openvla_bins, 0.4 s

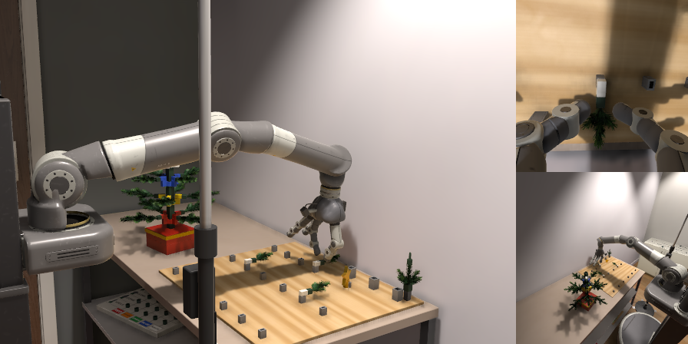R 193 237 1799, -9 96 27, -54 -27 79, 25, tips 0 -26 176, 30 125 157, 0 23 178, -30 124 157. Base. Camera 1436, 1 -98 -21

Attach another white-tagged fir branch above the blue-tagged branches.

126 146 132 128 128 128 23 128 133 128 128 128 128 128 123 128 128 128 128 128 128 128
